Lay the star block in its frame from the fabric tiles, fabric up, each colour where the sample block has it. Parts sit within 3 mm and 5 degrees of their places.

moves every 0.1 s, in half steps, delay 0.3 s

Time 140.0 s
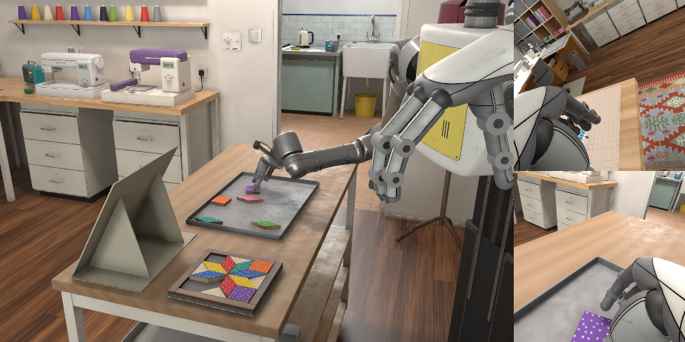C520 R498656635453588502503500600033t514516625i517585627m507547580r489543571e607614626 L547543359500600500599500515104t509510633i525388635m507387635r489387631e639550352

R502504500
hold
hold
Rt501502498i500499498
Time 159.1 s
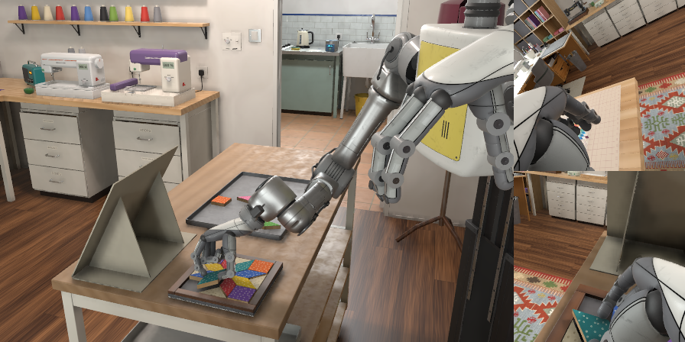C520 R476654488482588456406498535015t516528623i518571624m507548572r489545565e556625575 L547543358500600500599500515104t509510633i525388635m507387635r489387631e639550352

R507504509
R505504507
hold
R502502500
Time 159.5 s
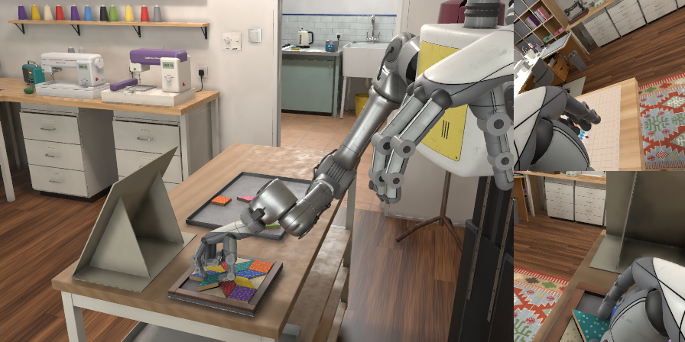C520 R476655489481588456407498536015t516528623i518571624m507548573r489545565e557626575 L547543358500600500599500515104t509510633i525388635m507387635r489387631e639550352

R500502500
hold
hold
hold
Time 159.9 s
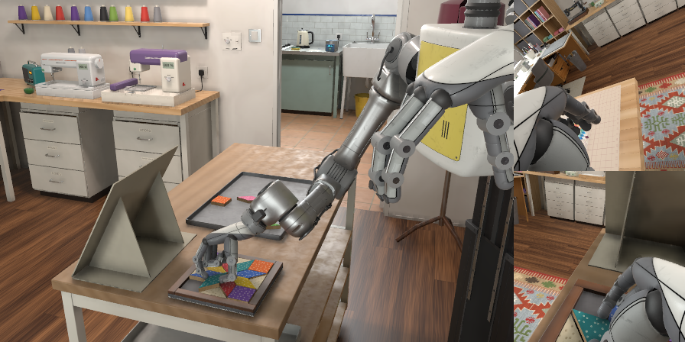C520 R477656489481588456407498536015t516528623i518571624m507548573r489545565e558626576 L547543358500600500599500515104t509510633i525388635m507387635r489387631e639550352

Rt501503499i501497499
Rt500501500i500499500
Rt500499500i500501500
hold
Rt500498500i500502500
Rt499496500i499505500m500499503r500499503
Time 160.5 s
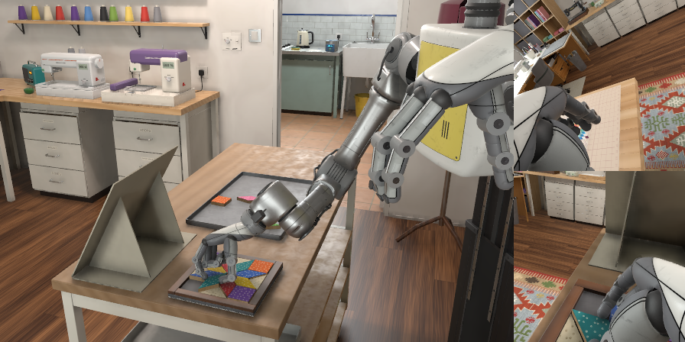C520 R476656489481588456407498536015t516528623i518571624m507548573r489545565e558626575 L547543358500600500599500515104t509510633i525388635m507387635r489387631e639550352

Rt499493499i499507499m500499505r500499504
Ri499507499m500500505r500499505
Rt500497500m499500504r500499503
hold
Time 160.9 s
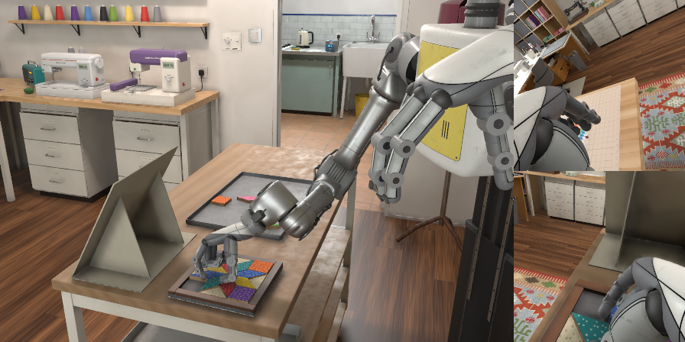C520 R476656489481588456407498536019t516526623i517574624m507548574r489545566e558626575 L547543358500600500599500515104t509510633i525388635m507387635r489387631e639550352

R502492502r500500501
R502482502m500500501
R507476509500504502500
R515478529500512500500e510502510
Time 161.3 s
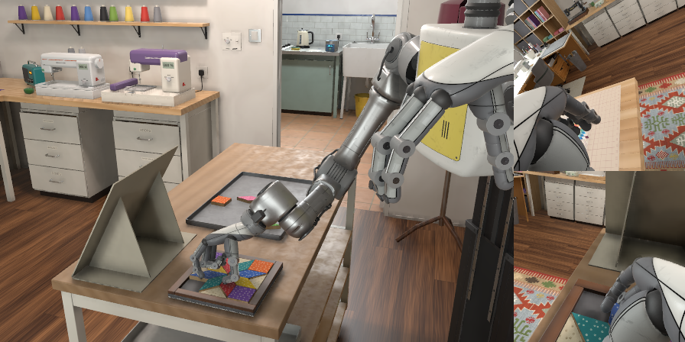C520 R476656489481588456407498536027t515520622i517581623m506547579r489543570e558626575 L547543358500600500599500515104t509510633i525388635m507387635r489387631e639550352

R523484553500522500500e524508516
R528490572498530500500e539514519
R530496584500534500500e547516520
R529498590500536500500e550514519
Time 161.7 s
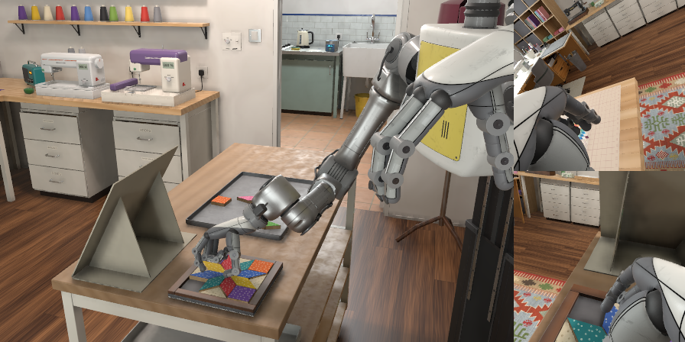C520 R478652492479588457408498540027t515521622i517581623m506547580r489544571e559626577 L547543358500600500599500515104t509510633i525388635m507387635r489387631e639550352

R527500594500538500500e548512518
R524500595500538498500e544510516
R522500595502538498500e540508515
R518500594502538500500e534506514
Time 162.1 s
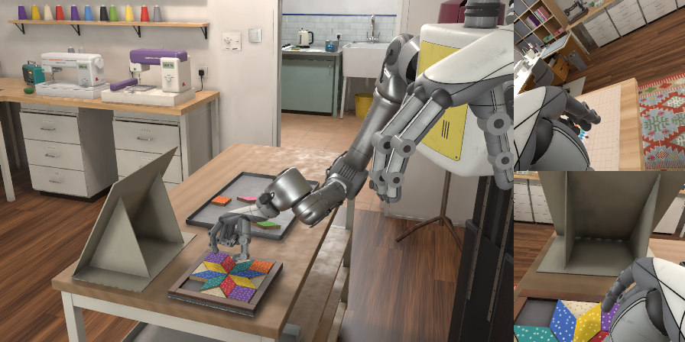C520 R483651509469587462420498560027t515521622i517581623m506547580r489544571e569630582 L547543359500600500599500515104t509510633i525388635m507387635r489387631e639550352

R512500595500538500500e531504511
R510500597500538500500e527504511
R508500599502538498500e521502510
R504500598502538498500e513500506
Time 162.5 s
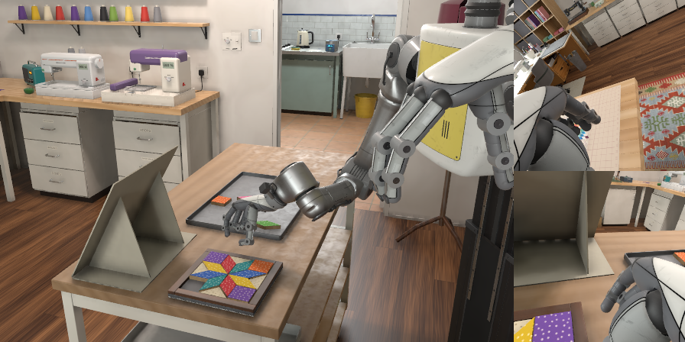C520 R487651529461588472440499580027t515521622i517581623m506547580r489544571e578631586 L547543358500600500599500515104t509510633i525388635m507387635r489387631e639550352

R498500595500538500500e507500505
R494500596500540500500e501500504
R492500596500540500500e493498503
R488500595502538500500e487496502
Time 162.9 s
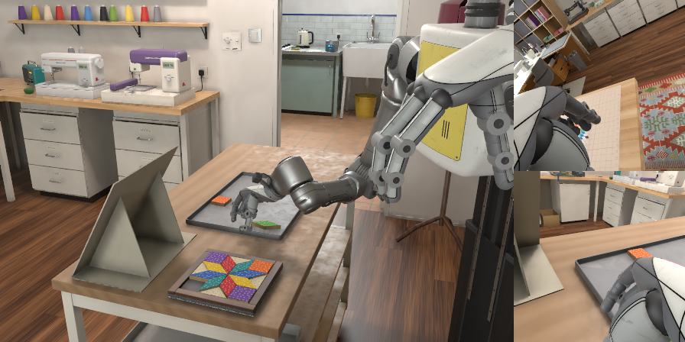C520 R488651550455588483464499593027t515521622i517581623m506547580r489544571e584632589 L547543358500600500599500515104t509510633i525388635m507387635r489387631e639550352

R484500595502538498500e482496501
R480500594500538498500e474494500
R478500594500538500500e467492501
R474500593500538500500e462492500
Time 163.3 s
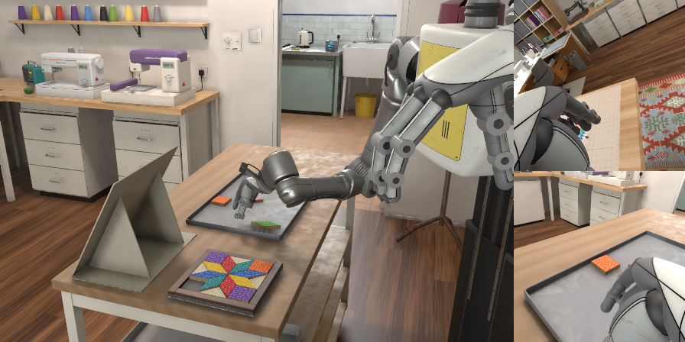C520 R485651571452588496492500600027t515521622i517581623m506547580r489544571e583631591 L547543358500600500599500515104t509510633i525388635m507387635r489387631e639550352

R473502587500536500500e456490499
R473502577502534500500e456488499
R477506565502528500500
R481510550500522500500
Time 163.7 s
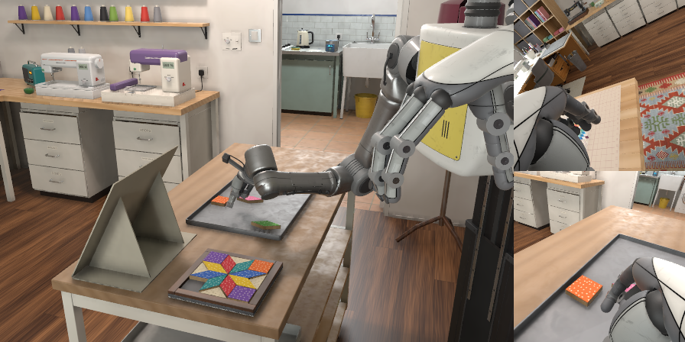C520 R480651591454588509519500598027t515521622i517581623m506547580r489544571e577630591 L547543358500600500599500515104t509510633i525388635m507387635r489387631e639550352

R488508533500514500500
R495504515
R501500506500502500500
hold
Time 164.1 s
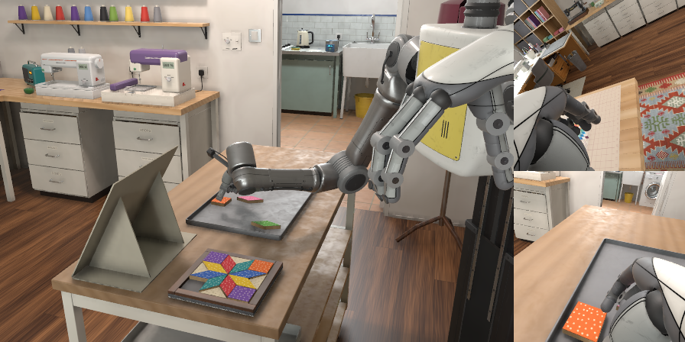C520 R475653605457588518539500592027t515521622i517581623m506547580r489544571e569628590 L547543358500600500599500515104t509510633i525388635m507387635r489387631e639550352

hold
R495508517t500497501i500503501
R488518533t499495503i500504503
R491522531t499496502
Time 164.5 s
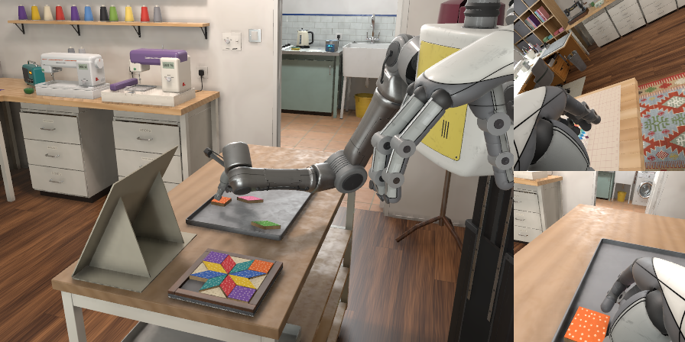C520 R474653607457588520542500591027t515521622i517581623m506547580r489544571e568627590 L547543358500600500599500515104t509510633i525388635m507387635r489387631e639550352

R497520520i500502501
R501518508
R502516502
hold
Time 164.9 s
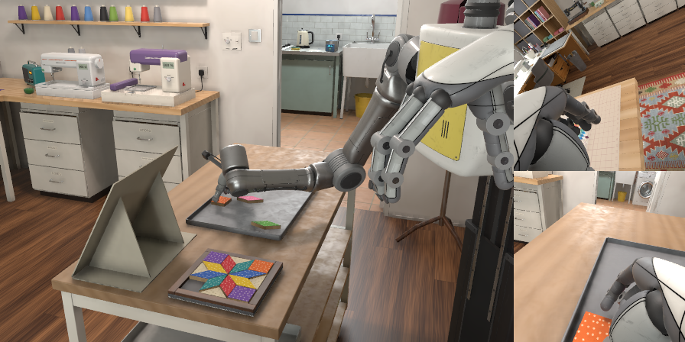C520 R472657612458588520542500591033t514516625i516585626m506547580r489544571e567626591 L547543359500600500599500515104t509510633i525388635m507387635r489387631e639550352

hold
R502500502
hold
Rt501502498i500498498
